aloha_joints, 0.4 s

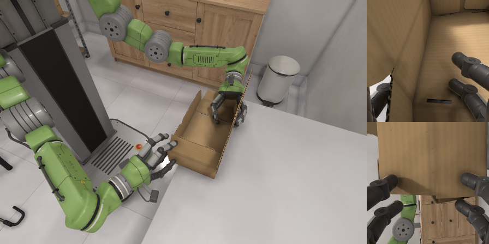R joints 16 -17 72 32 120 -114 123, 530 -74 858, 22 97 -14, 1 -14 -99, 71, tips 18 -41 147, 18 46 147, -18 42 146, -18 -40 146. L joints 21 15 36 44 104 -114 30, 627 156 816, 31 -86 -40, -95 -25 -19, 54, tips 18 35 147, 18 -35 147, -18 -35 146, -18 35 147. Torso joints 581. Base. Camera 716 -317 1383, -30 53 -79, 86 52 2
[0.358, 0.261, 0.629, 0.761, 1.816, -1.982, 0.516, 0.43, 0.018, 0.035, 0.147, 0.018, -0.035, 0.147, -0.018, -0.035, 0.146, -0.018, 0.035, 0.147, 0.287, -0.290, 1.257, 0.565, 2.091, -1.998, 2.145, 0.56, 0.018, -0.041, 0.147, 0.018, 0.046, 0.147, -0.018, 0.042, 0.146, -0.018, -0.040, 0.146, 0.581, 0.000, 0.000, 0.000]

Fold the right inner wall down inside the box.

[0.354, 0.255, 0.599, 0.763, 1.784, -1.948, 0.454, 0.31, 0.018, 0.035, 0.147, 0.018, -0.031, 0.146, -0.018, -0.035, 0.147, -0.018, 0.042, 0.148, 0.181, -0.436, 1.430, 0.760, 1.689, -1.898, 2.192, 0.22, 0.018, -0.027, 0.145, 0.018, 0.022, 0.144, -0.018, 0.022, 0.144, -0.018, -0.022, 0.144, 0.580, 0.000, 0.000, 0.000]
